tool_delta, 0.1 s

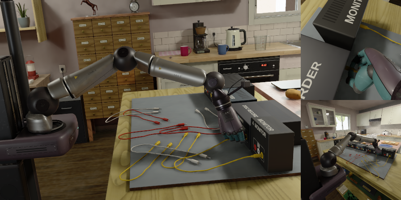R 299 506 1137, 38 86 35, 0 38 -93, 0, tips 17 36 106, 18 56 108, 6 45 62, -10 43 56, -22 42 51. Base. Camera 547, -2 28 96, 100 8 0

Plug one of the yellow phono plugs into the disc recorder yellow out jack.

R500499499500500500500t500499500i500501500m500500501r500500500l501499501 B500500500
